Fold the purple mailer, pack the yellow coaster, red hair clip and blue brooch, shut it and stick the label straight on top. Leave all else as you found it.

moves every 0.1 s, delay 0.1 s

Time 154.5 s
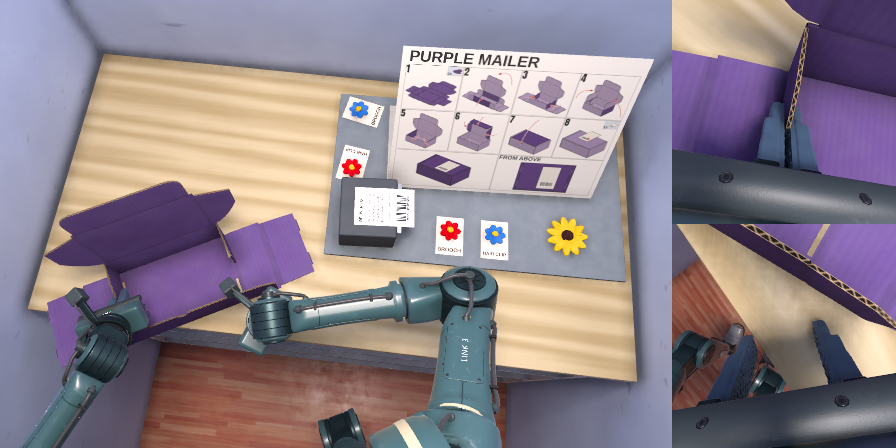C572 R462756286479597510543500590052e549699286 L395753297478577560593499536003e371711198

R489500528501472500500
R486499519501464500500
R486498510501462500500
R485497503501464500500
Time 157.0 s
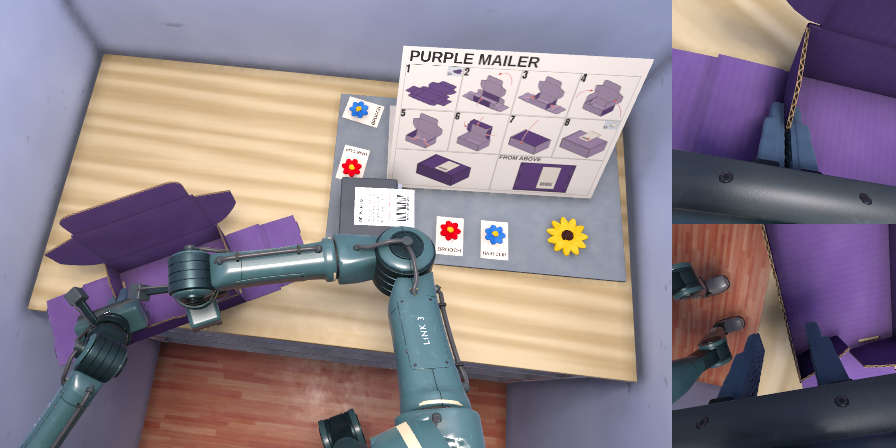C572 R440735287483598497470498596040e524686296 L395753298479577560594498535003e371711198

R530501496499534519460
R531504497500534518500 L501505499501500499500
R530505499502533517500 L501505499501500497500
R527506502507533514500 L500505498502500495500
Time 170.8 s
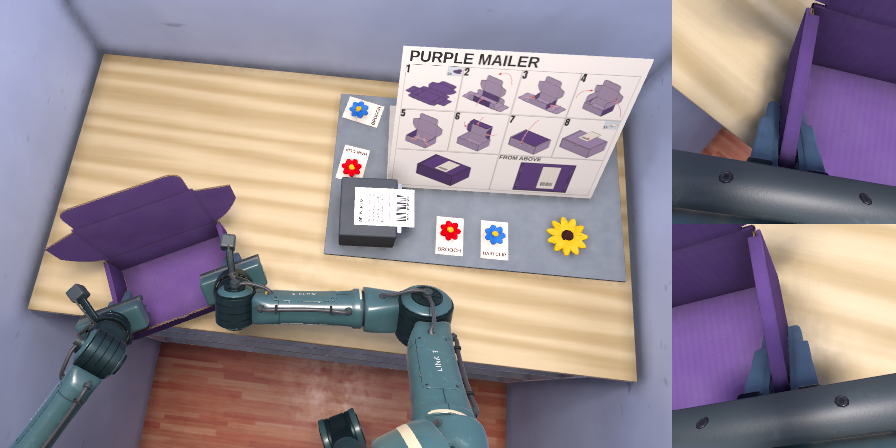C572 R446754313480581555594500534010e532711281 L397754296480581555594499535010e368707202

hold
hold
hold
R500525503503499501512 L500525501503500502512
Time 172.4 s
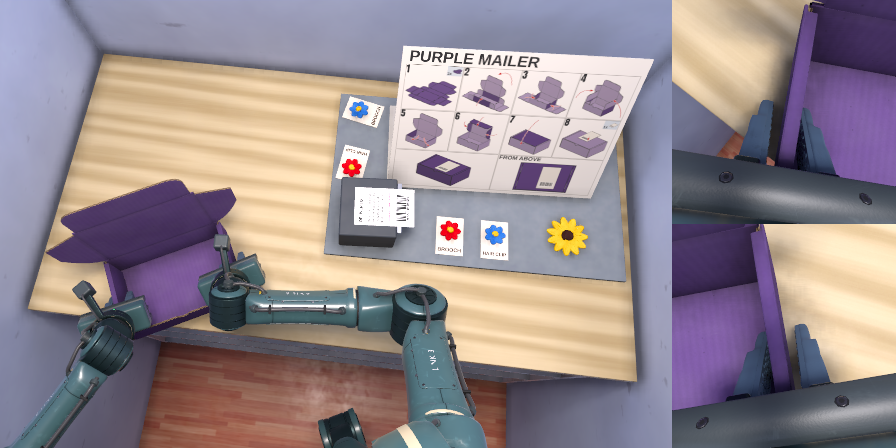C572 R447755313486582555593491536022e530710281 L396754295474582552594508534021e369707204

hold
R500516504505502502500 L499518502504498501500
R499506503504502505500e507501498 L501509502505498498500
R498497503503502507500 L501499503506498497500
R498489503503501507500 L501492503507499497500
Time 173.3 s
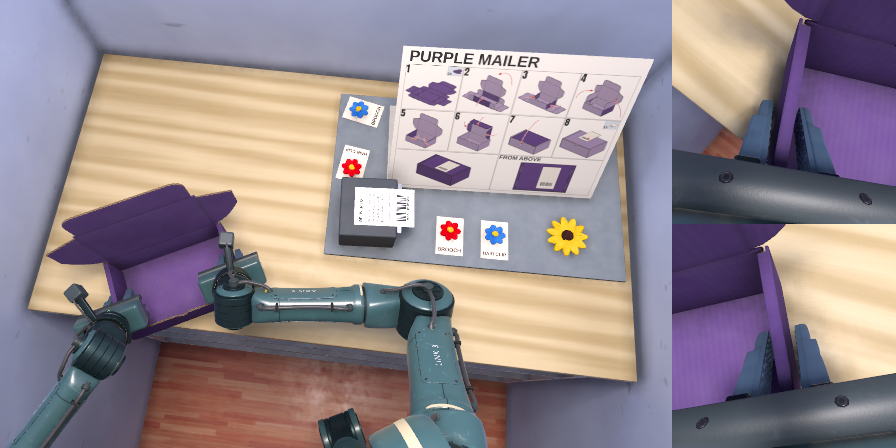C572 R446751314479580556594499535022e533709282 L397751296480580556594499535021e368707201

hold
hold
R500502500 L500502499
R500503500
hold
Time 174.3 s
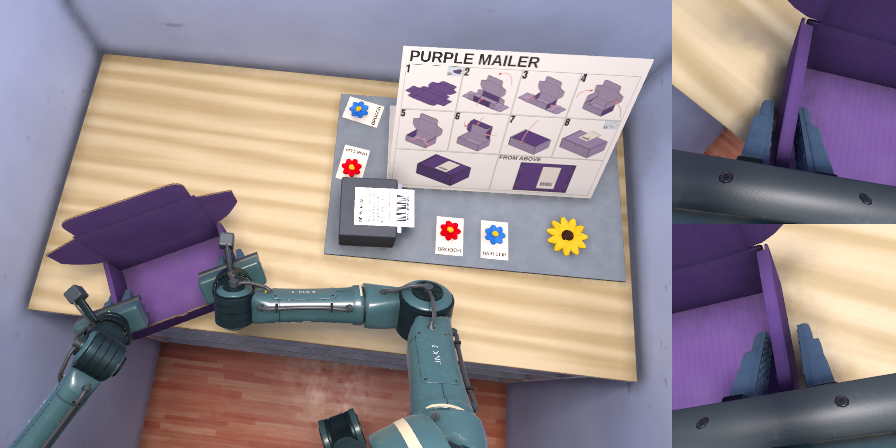C572 R446751314479580556594500535030e533710282 L396751296479580556594500535015e368707201

R506473485 L501500501
R510462479 L504498503500502500500
R517460478500499499540 L508495508500505500500
R536469485495494496540e531484508 L515496515500509500500
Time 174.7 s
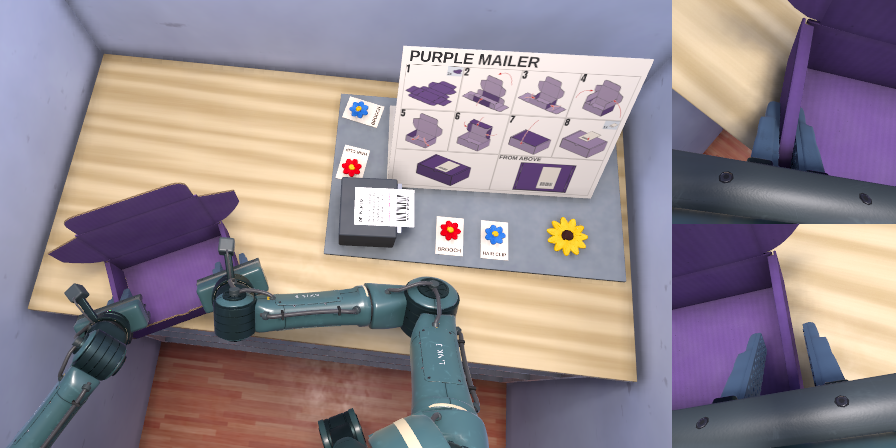C572 R449739307479580556593500535040e534708283 L398751297481580557594499533009e368707201

R556483495490488492540 L521498521500512500500
R570491502487484489540 L526499524500514500500
R574494503486483488540 L526498525500515500500e508494522
R574495503486483489533 L525500524500515500500
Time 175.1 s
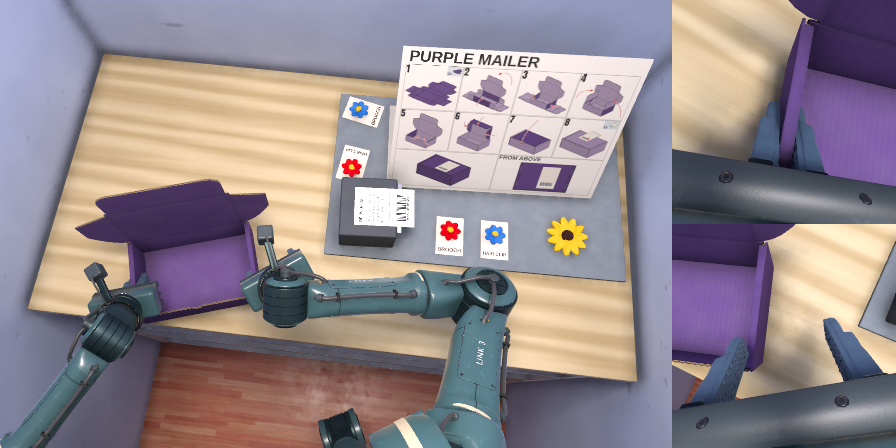C572 R473731306480589541586495551076e553699284 L406750305490580559599500516009e371707208

R574495504487484489500 L525502523500514499500
R574495504487484489500 L527503522500514499500
R574494504487484488500 L525502522500513500500
R573495504487484488500 L518503516500510500500
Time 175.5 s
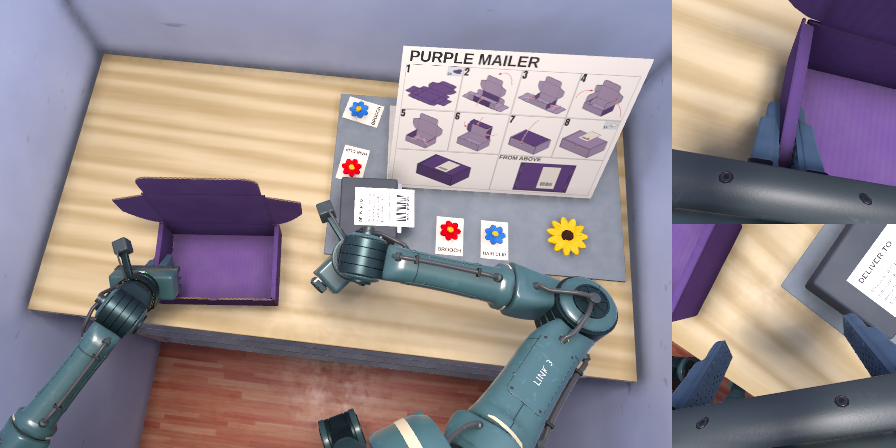C572 R503729307488597519570495571104e580681277 L417750315503580560600500495009e375705216

R573496505487484489500 L511504510500506500527
R568500506490488492500 L505503504
R564503508494493495500 L502498500500501500500
R561506509 L499488493
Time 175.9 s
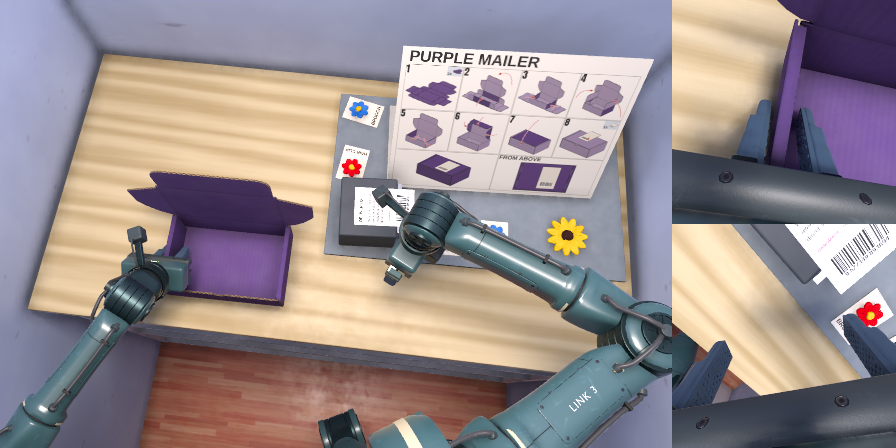C572 R536728310499600501554500584104e595662263 L422751319508580560599500488033e378704221

R560507510 L498477486
R559508510 L497466479
R558509510 L496461475e479486490
R558509510 L493465470497499500500
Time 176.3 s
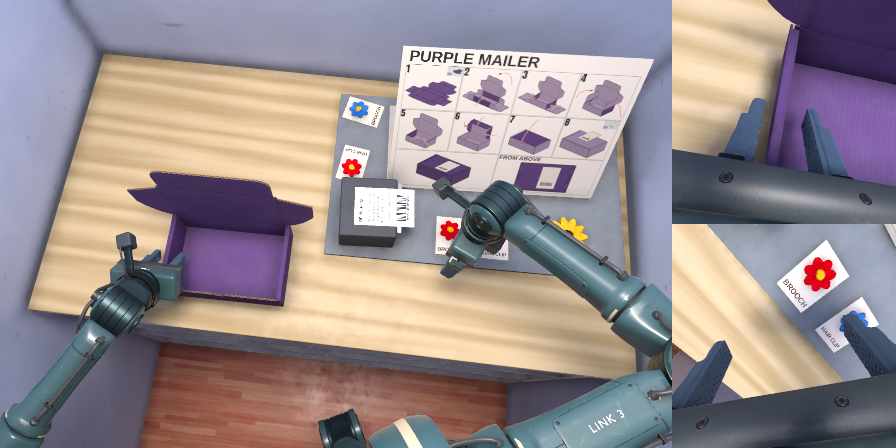C572 R557731313499600500554501584104e599652256 L421740312508580560599500487036e374702218

R558509511501500499500 L490474464493498500500
R557509510 L487482460490497500497
R559509510 L485485457489497500500
R559509510 L485487456488497499500
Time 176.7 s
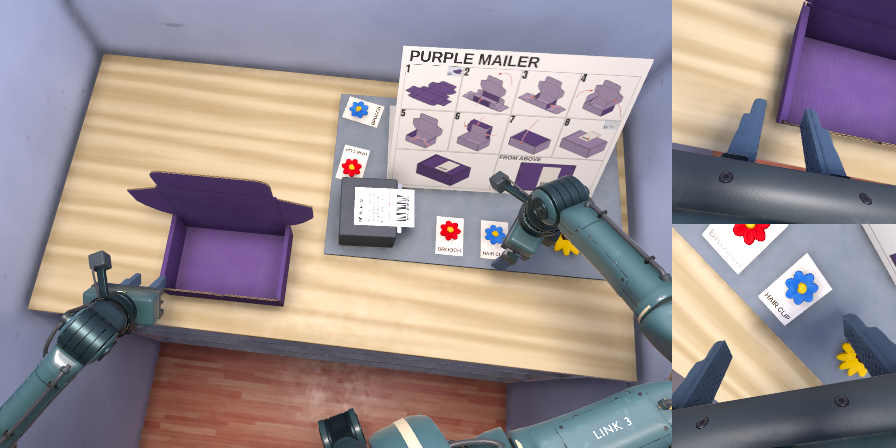C572 R582735318500600500554500584104e600647252 L416729297506585552600499490033e366696213

R559509511 L485488455488497499500
R558510510 L485488455488497500500
R554509509500499499500 L486489459489497500500
R536506506 L491493473493498500500
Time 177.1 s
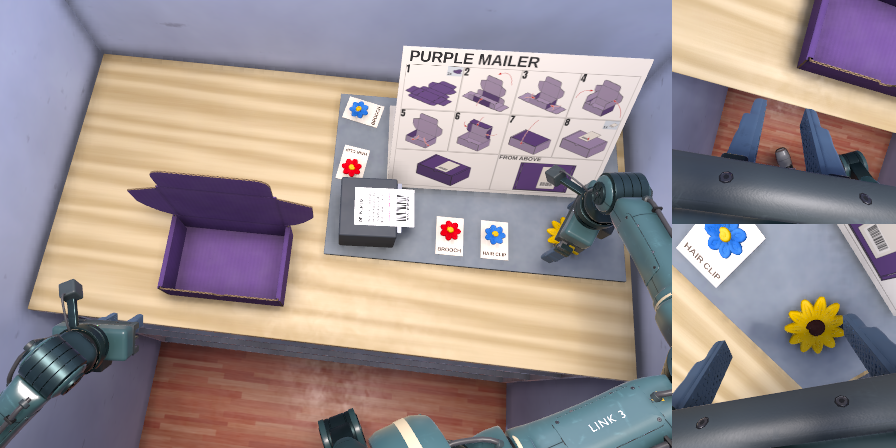C572 R606739322499600500554500584104e599650254 L410724279505592538600497494033e359692204

hold
hold
L499501500499500500500
hold
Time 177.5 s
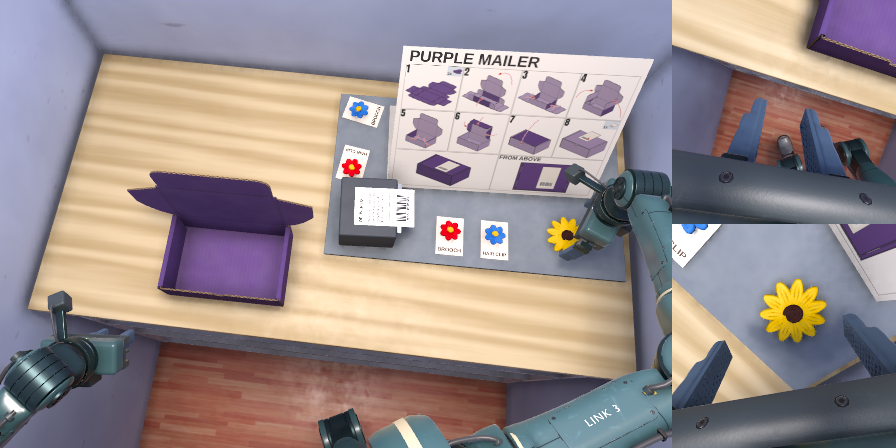C572 R612739323500600500553500585104e599653256 L408723274505594534600497495033e357690201

hold
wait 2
R500499500 L500499501
hold
R500499501
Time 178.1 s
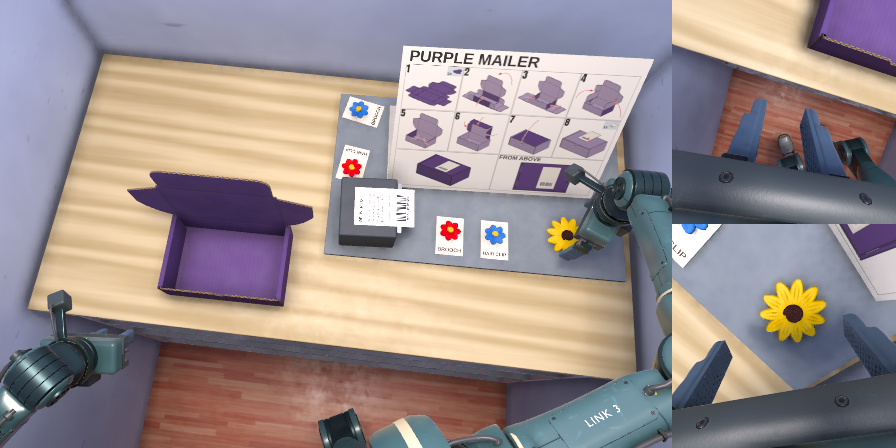C572 R612739323500600500553500585104e599653255 L408723274505594534600497495033e357690201

hold
hold
hold
R504517502
R508533503
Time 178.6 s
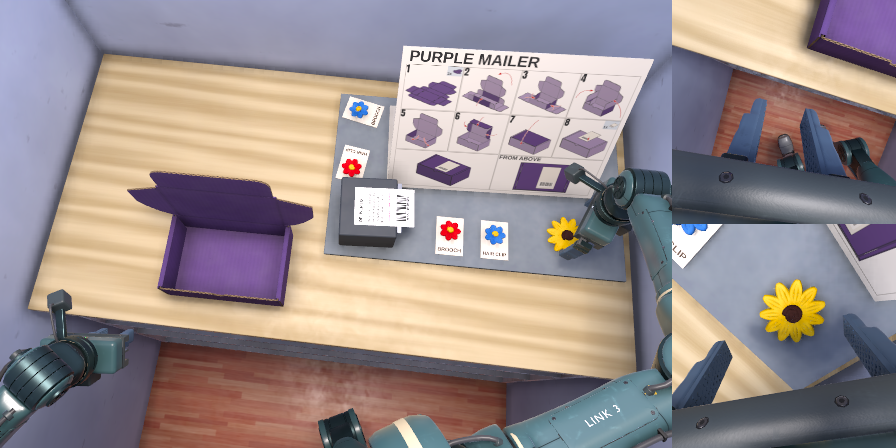C572 R612739323500600500553500585104e599654256 L408723274505594534600497495033e357690201

R507537503
R505528502
R502520501
R501516500
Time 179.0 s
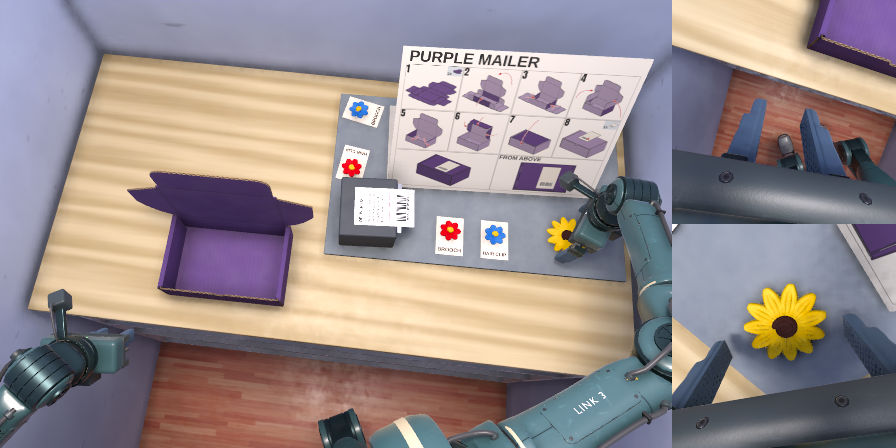C572 R614752324500600500553500585104e597661260 L408723275505594534600497495033e357690201

R500509501
hold
hold
R500499500
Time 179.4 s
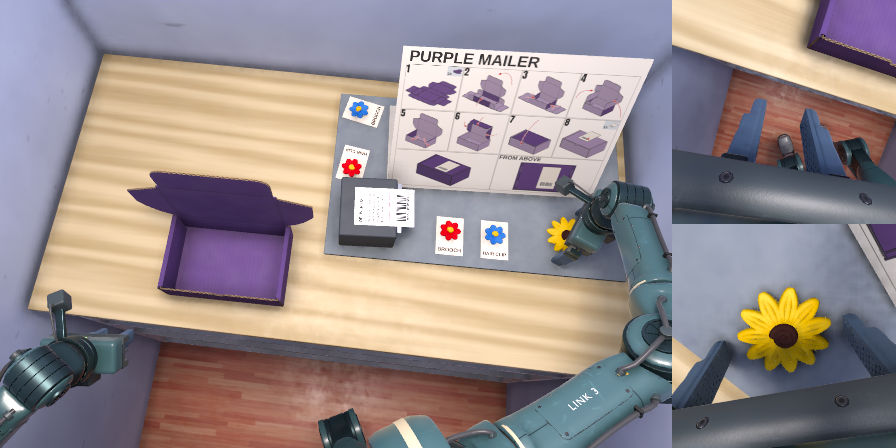C572 R615756324500600500553500585104e596664261 L408723274505594534600497495033e357690201

hold
L500499500
R500499500
R500499500500501500496
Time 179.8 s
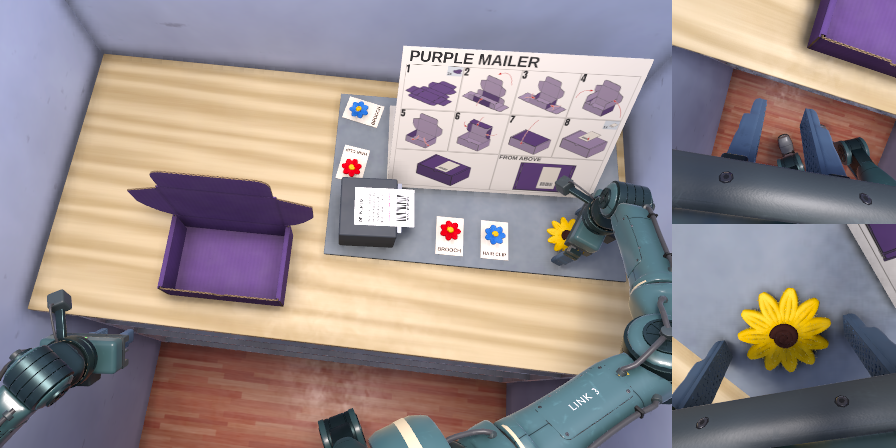C572 R615756324500600500553500585104e596664261 L408723274505594534600497495033e357690201

hold
R500500500500500500496
hold
R500500500500500500496
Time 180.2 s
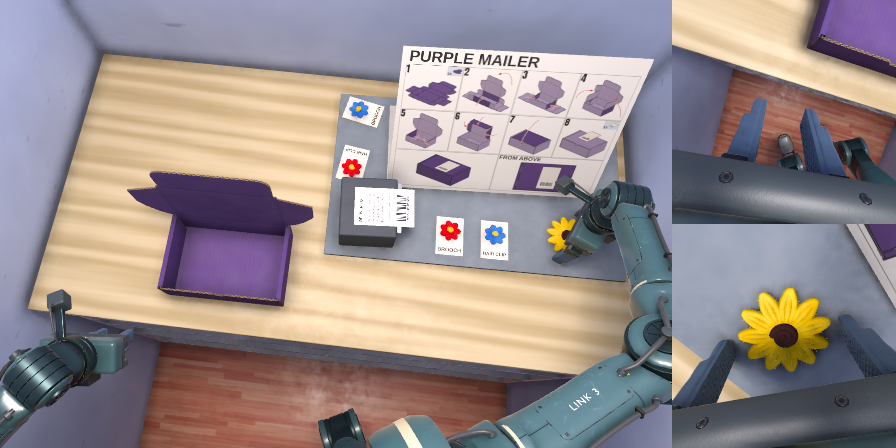C572 R614755324500600500554500584097e596663261 L408723274505594534600497495033e357690202

hold
R500500500500500500496
hold
R500500500500500500496
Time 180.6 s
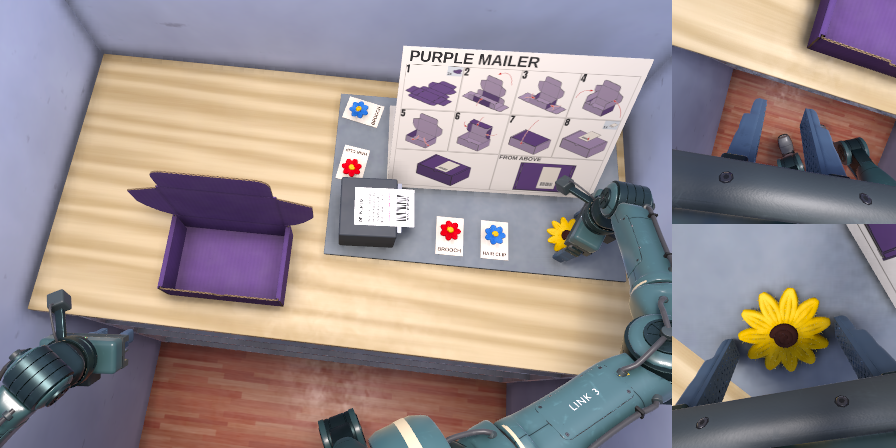C572 R614755324500600500554500584089e596663261 L408723274505594534600497495033e357690202

hold
R500500500500500500496
hold
R500500500500500500496
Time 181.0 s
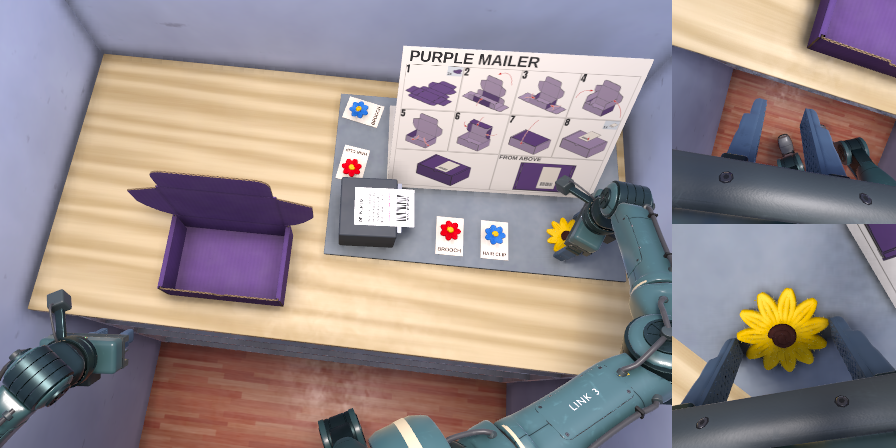C572 R614755324500600500554500584081e596663261 L408723274505594534600497495033e357690202

hold
R500500500500500500496
R500500500500500500506
R500494500500500500506
R500483500500500500506
R501469500500500500506
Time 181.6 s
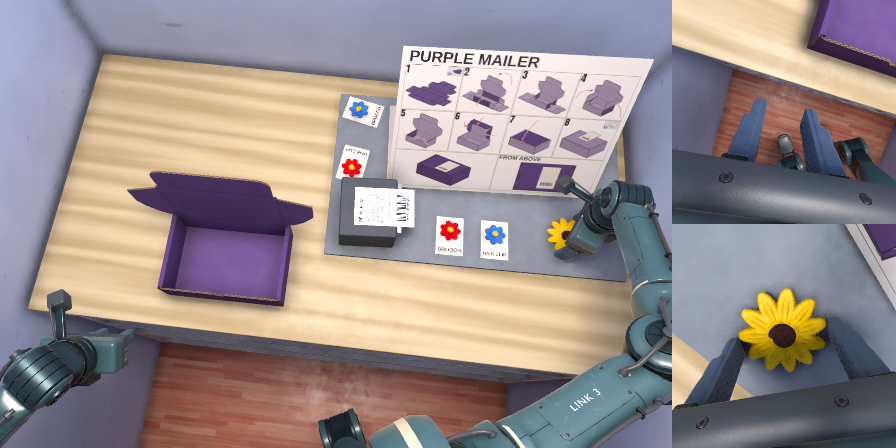C572 R615754324500600500554500584078e596663261 L408723275505594534600497495033e357690202

R500458500500500500506
R500462499
R499479499500500500506
hold
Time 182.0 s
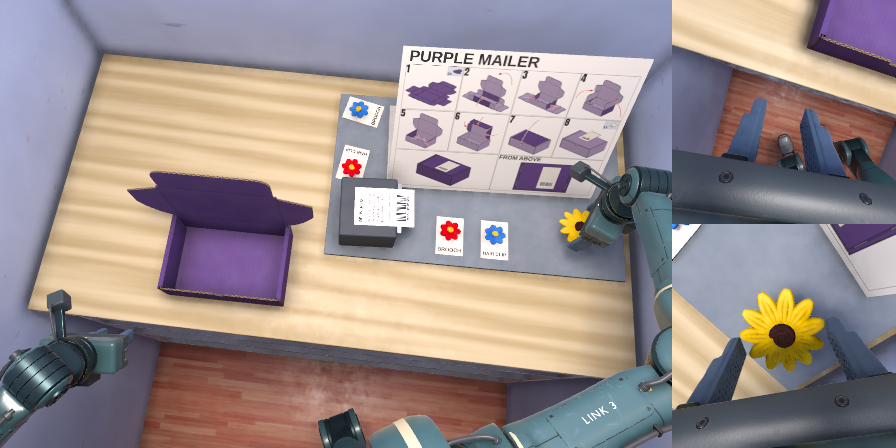C572 R615739324500600500554500584075e598655257 L408723274505594534600497495033e357690202

R500501501500500500506
hold
R487498495500500500506
R464493487e505482485
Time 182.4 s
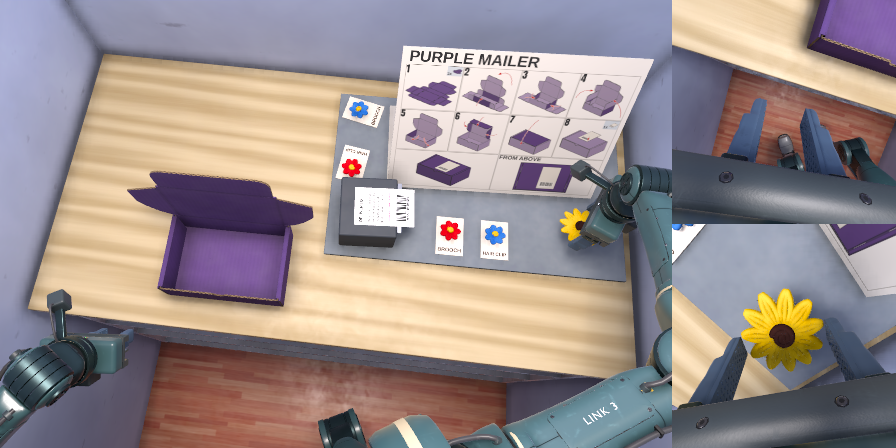C572 R614739324500600500554500584073e598654257 L408723274505594534600497495033e357690202

R447490480500499500506
R440488478500500501500
R440489477499500501506
R440489477
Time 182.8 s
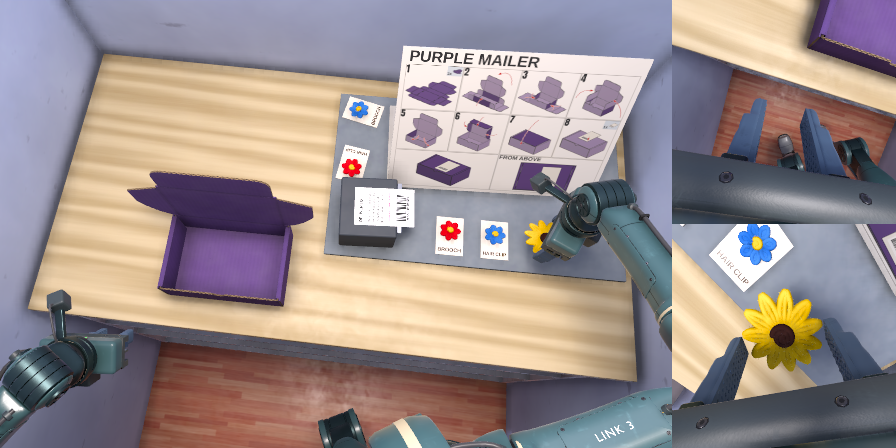C572 R593735316501600501554499584071e600646250 L408723274505594534600497495033e357690202

R440489477499500501506
R440488477
R440489478499500501506
R440489478
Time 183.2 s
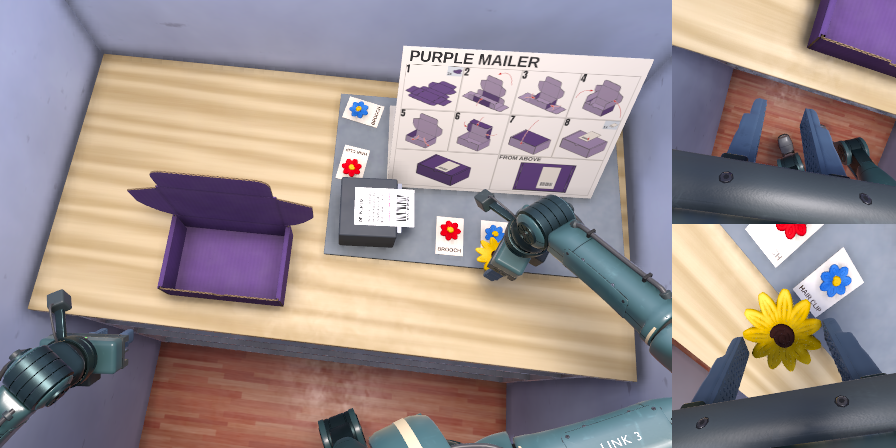C572 R568730307501600500554499584070e600641247 L408723274504594534600497495033e357690202

R440490481500501501506
R437492485500504501500
R436495492499510501500
R432498500499518501506
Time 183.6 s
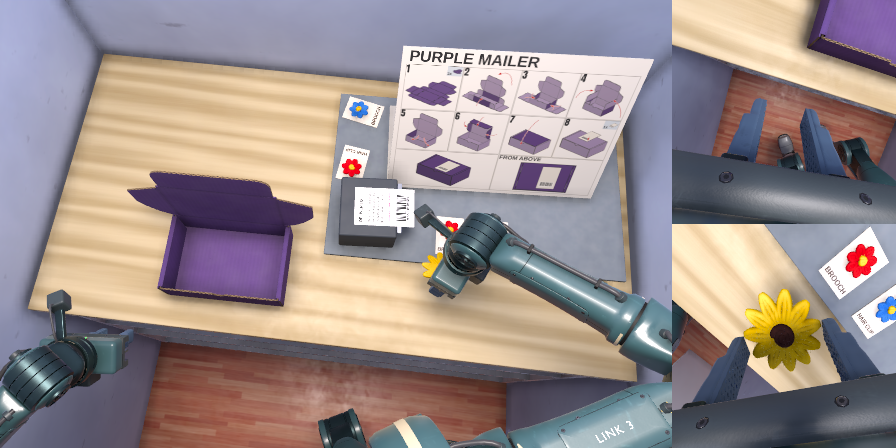C572 R543726300500600501557499582069e600647252 L408723274504594534600497495033e357690202

R429500506499523501500e465573552
R427501509500525501500e451568553
R427501509500524500506e440556550
R427501509500524500500e433545544
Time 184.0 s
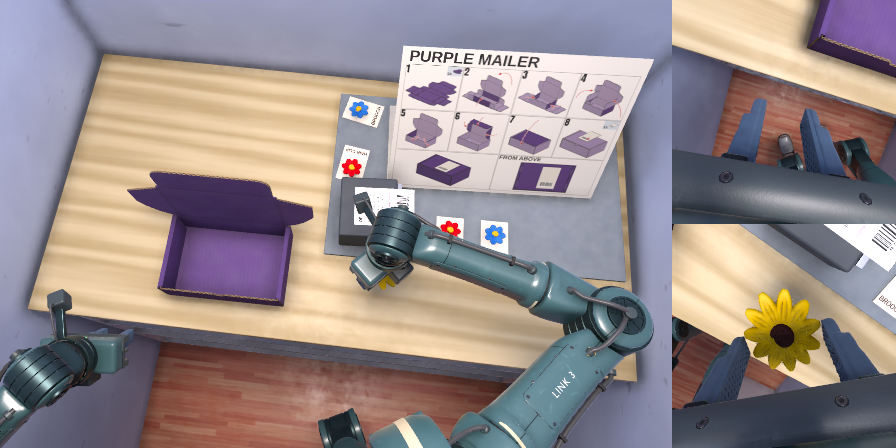C572 R510726303501600500582499557068e580680277 L408722275504594534600497495033e357690202

R426501509499524501500e432528539
R427501509499524501500e434510535
R427501509500524501506e434500530
R426501509500525501500e433493525 L500500500
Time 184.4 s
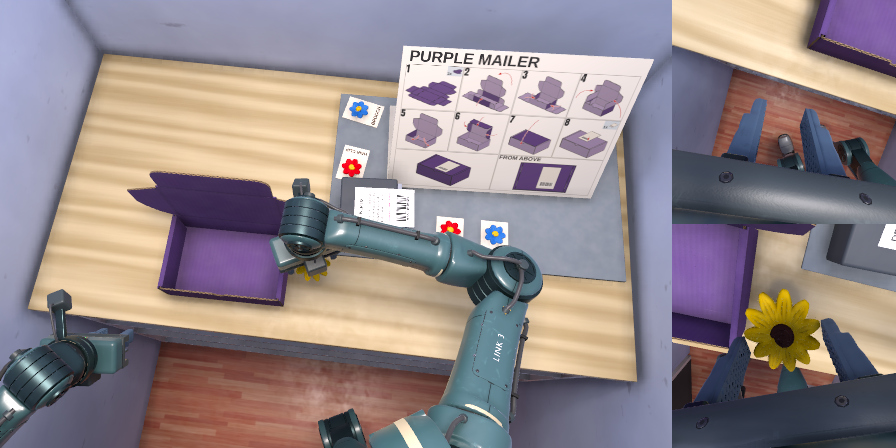C572 R483726306501600500595499530067e558687289 L408723274504594534600497495033e357690202

R428502509500524501500e434493517
R430503509500524502500e434497509
R441512508500520502500
R460524506500513501506
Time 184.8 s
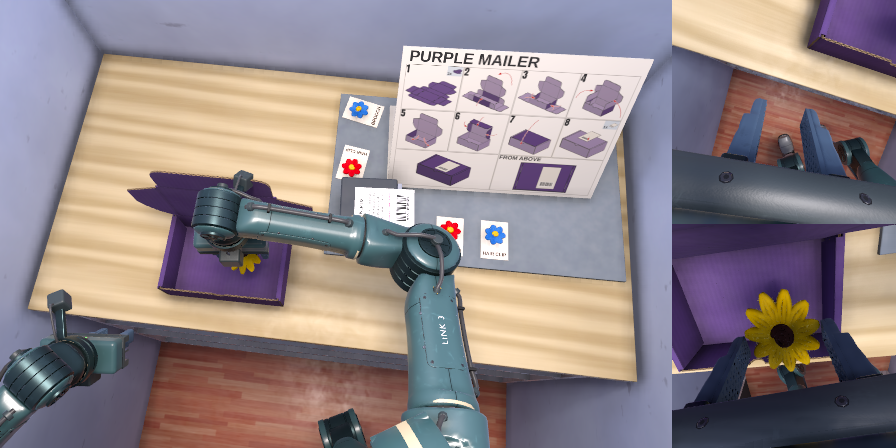C572 R451728310501600500600499493066e524685297 L408723274504594534600497495033e357690202

R480536505500506501500
R493545504
R499547502
R500541502
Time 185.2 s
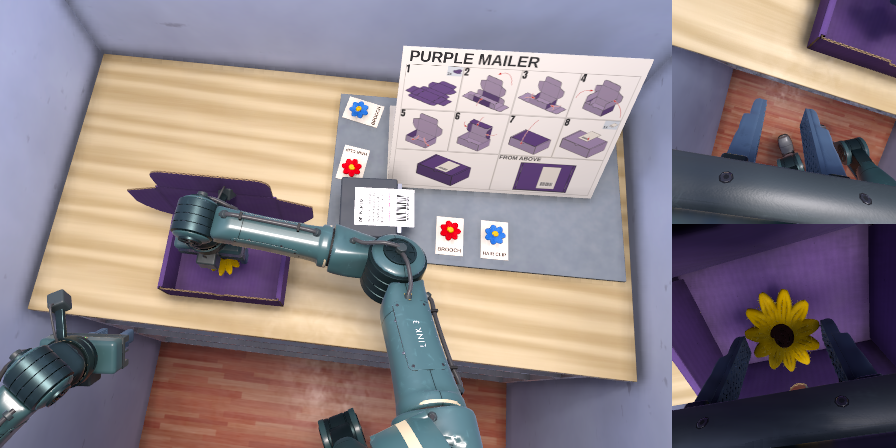C572 R446745311501600500599499488066e519692293 L408723275504594534600497495033e357690202

R500534501
R501527501
R501517500500501500521
R500508500
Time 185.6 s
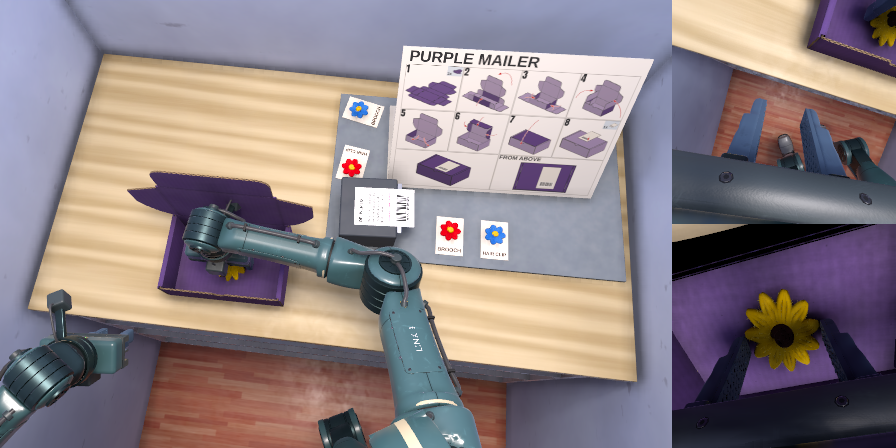C572 R446756312500600500599500488067e518696291 L408723274505594534600497495033e357690202

hold
R500500500
hold
hold
R500487500
